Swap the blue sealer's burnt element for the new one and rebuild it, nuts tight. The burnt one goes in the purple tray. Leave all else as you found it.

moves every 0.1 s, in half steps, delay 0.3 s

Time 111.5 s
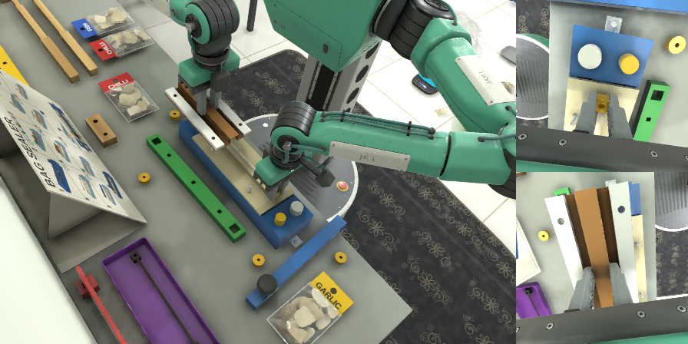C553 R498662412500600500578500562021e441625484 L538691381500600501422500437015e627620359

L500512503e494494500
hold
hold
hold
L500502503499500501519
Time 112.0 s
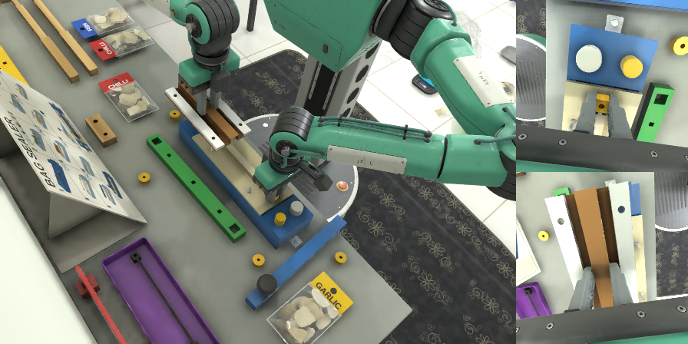C553 R498662412500600500578500562021e441625484 L538694381500600500422500437015e626620358

hold
hold
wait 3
L500496503
L500480503
R501500501 L499462499500494500503
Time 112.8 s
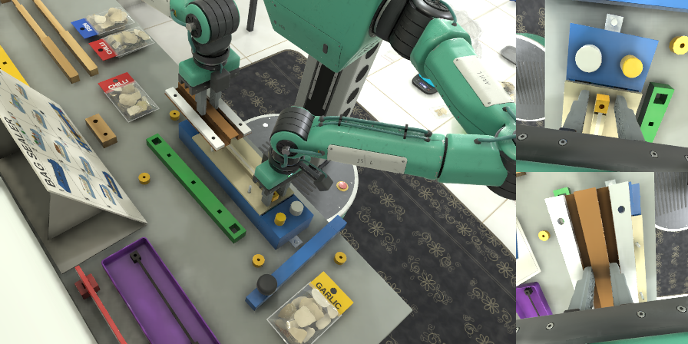C553 R498662412500600500578500562021e441625484 L538694381499600500422499437034e626621358

R510500498 L495456485500462500500
R522500493 L493462469499428499500
R538504486 L491476457499412499500e496484502
R549510479 L488486448500408500500e493484502
R557520476 L486494444500408500500e492490500
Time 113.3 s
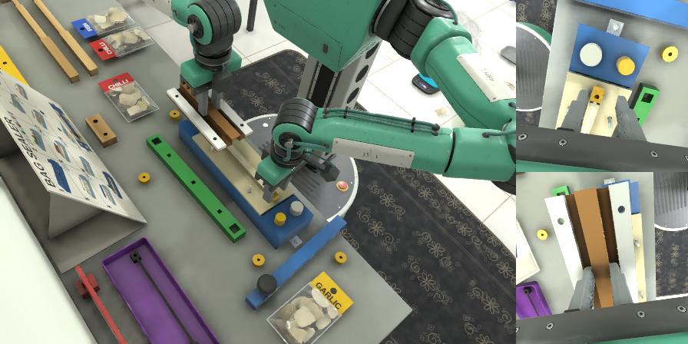C553 R501662411500600500578500563021e443625482 L537685377499600500444499417037e628618359

R560532476 L488500445500408500500e487496499
R551546479 L488504445499410499500e487494499
R542556484 L488510445499410499500
R527560492 L486518450499408499500
R514554497 L489530455499408501500
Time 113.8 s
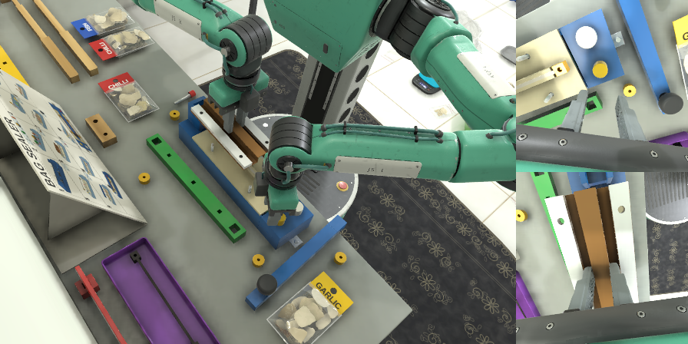C553 R516669404500600500578500562021e452628471 L533684361500600500528500404037e626616359

R507544501 L491542465497408500500e481508497
R503530503 L495550476499412499500e479508497
R502516504 L497554489500428500500e481514497
L500552497499446501500
L500530500497470500500
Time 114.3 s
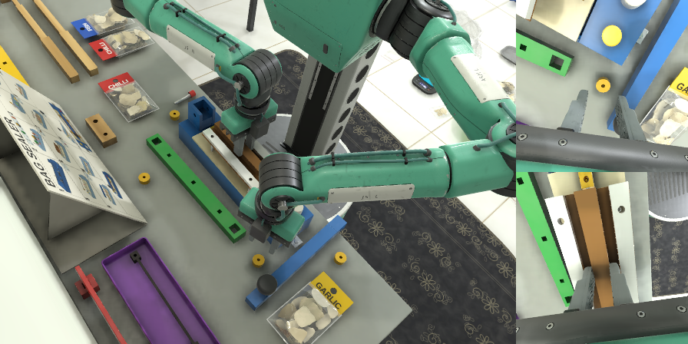C553 R520683402500600500578500562021e455635469 L531693350500600500592500460037e621618358

hold
hold
hold
hold
R499504501 L503522503
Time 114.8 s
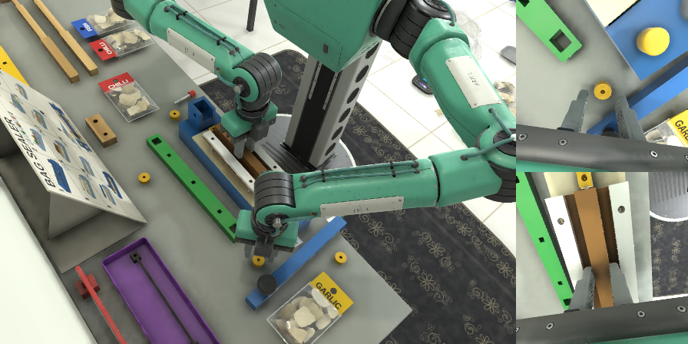C553 R520683403500600500578500562021e455636469 L530700349500600500599499485037e620621358

R499506501 L502542504501500501500
R501508501 L502536504
R501508501 L500520503500500500463
R500508503
R499508504
hold
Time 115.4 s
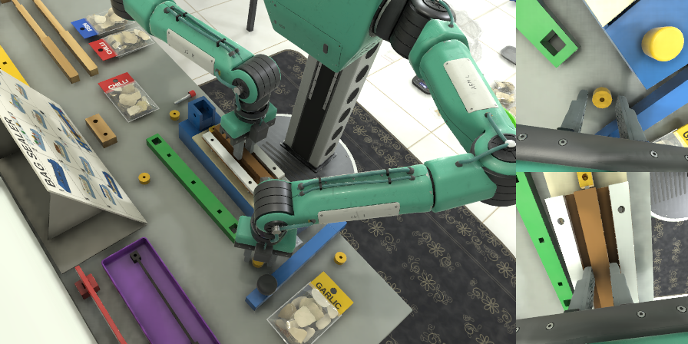C553 R520685402500600500578500562021e455636469 L531707349500600500599500485037e619624357

R500502503
hold
hold
hold
hold
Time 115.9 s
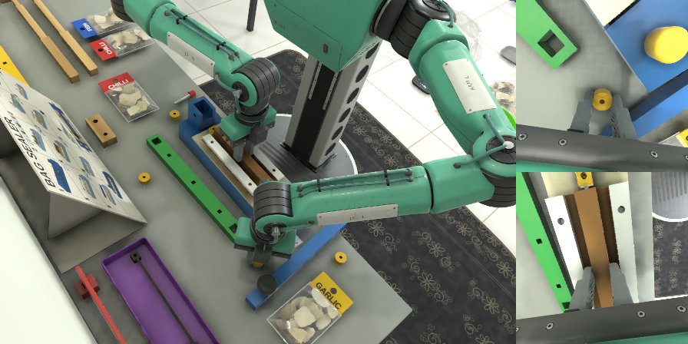C553 R520686402500600500578500562021e455637469 L531707349500600500599500485023e619624357

R500512503 L500486503
R500524503 L500472503500494500500
R500524503 L500476503500462500500e499482501
R500516503 L500484503499428499500e499484501
R500508503 L500488503499412499500e499488501
L501488501500410500500e501490501
L500488500500410500500e497492500
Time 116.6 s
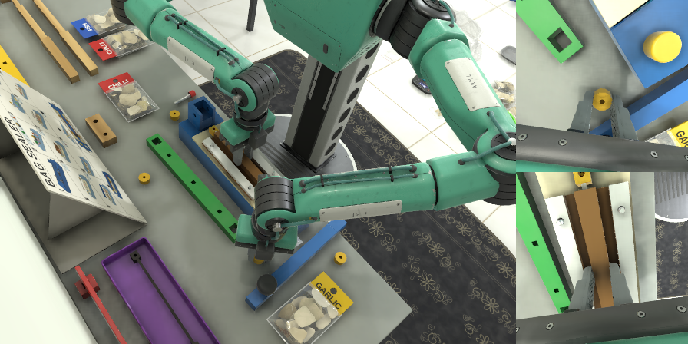C553 R520691402500600500578500562021e455640469 L531703349500600500600500505023e620622358

L499490501499416499500e497494500
L500496503499448499500e494494500
L500498503
L500498503499498501500
L500500503
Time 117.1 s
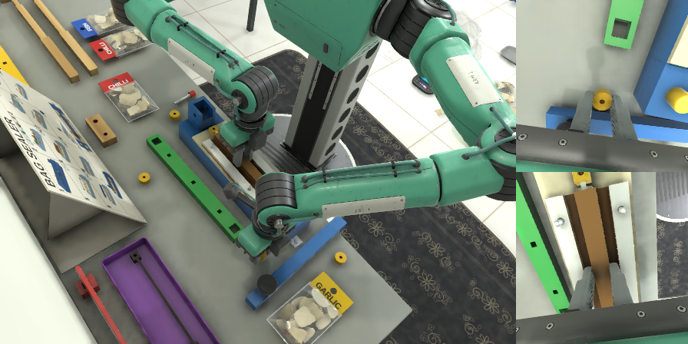C553 R520691402500600500578500562021e455640469 L531700349500600500565500576023e620620358

L500500503500500500500
R500502503500500500510
R500502503500500500507
hold
hold
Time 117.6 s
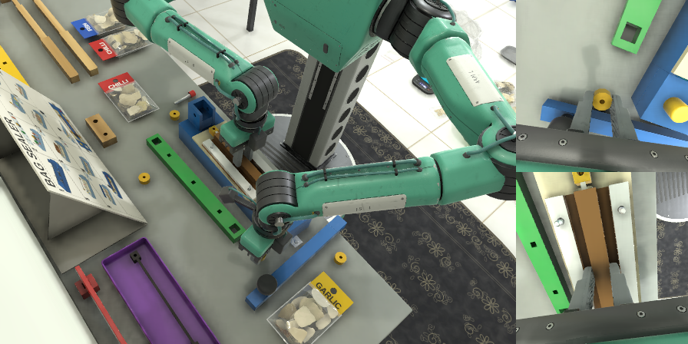C553 R520691402500600500578500562021e455640469 L531700349500600500563500578023e620620358

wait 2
R500498503
R500484503
R496466504500494500508
R487452515500462500500e485462511
R473446530500428500500 L499498507e497498500
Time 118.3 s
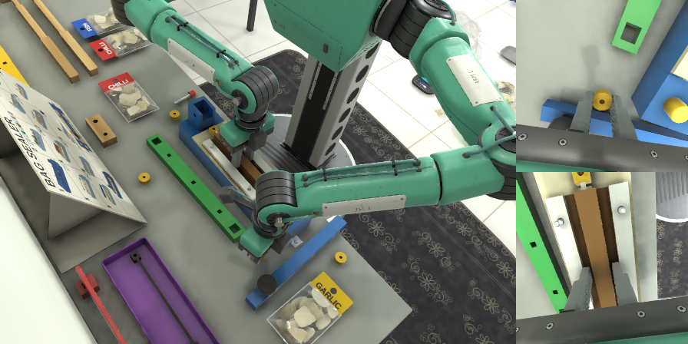C553 R520690402500600500578500562028e455639469 L531700349500600500563500578023e620620358

R457456547500414500500 L494484527e494486500
R443470562500410500500 L490466553e493476502
R438486568500410500500 L485452579e489472503
R437492567500410500500 L482440597e482464505
R437496567500410500500 L482440606
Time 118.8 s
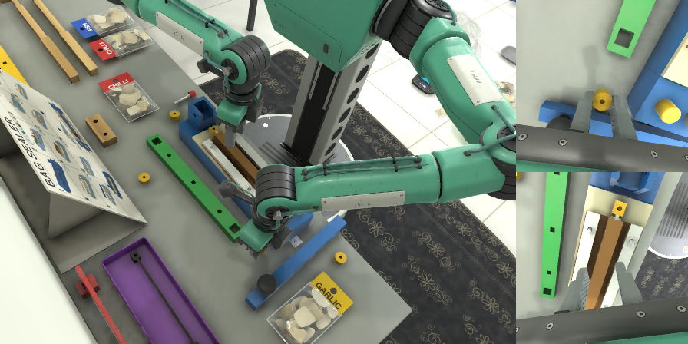C553 R511678412500600500526500597036e445631478 L530696355500600500563500578023e620618358

R437500567500412500500 L482448603
R437502569501412501500 L486474584
R438504568501410501500 L490500559
R438508565500410500500 L496508531
R439512564500410500500
